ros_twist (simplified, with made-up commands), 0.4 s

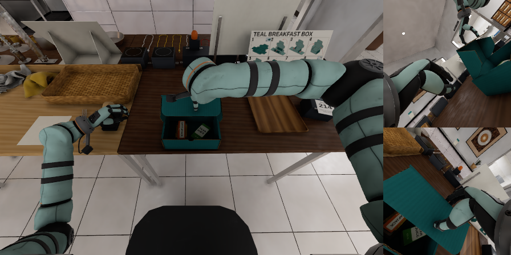R 498 -13 999, 9 0 -100, 100 0 9, 51, tips 13 8 105, 18 71 105, 3 71 105. L 487 256 932, 49 -59 -64, -41 49 -77, 7, tips 13 -29 105, 18 -49 105, 3 -49 105. Base. Head 0 47. Camera 140 1 1350, 57 0 -82, 0 -100 0

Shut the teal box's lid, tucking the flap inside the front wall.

right_twist: {linear: {x: -0.051, y: -0.002, z: -0.083}, angular: {x: -0.02, y: -0.41, z: 0.00}}
right_gripper: {position: 0.050}
right_thumb: {thumb_x: 0.000, thumb_y: 0.001, thumb_z: -0.003}
right_index: {index_x: -0.002, index_y: 0.001, index_z: 0.000}
right_middle: {middle_x: 0.000, middle_y: 0.000, middle_z: 0.000}
left_twist: {linear: {x: 0.000, y: 0.000, z: 0.000}, angular: {x: 0.00, y: 0.00, z: 0.00}}
left_gripper: {position: 0.007}
left_thumb: {thumb_x: 0.000, thumb_y: 0.000, thumb_z: 0.000}
left_index: {index_x: 0.000, index_y: 0.000, index_z: 0.000}
left_middle: {middle_x: 0.000, middle_y: 0.000, middle_z: 0.000}
cmd_vel: {linear: {x: 0.000, y: 0.000}, angular: {z: 0.000}}
head: {pan: 0.00, tilt: 0.00}
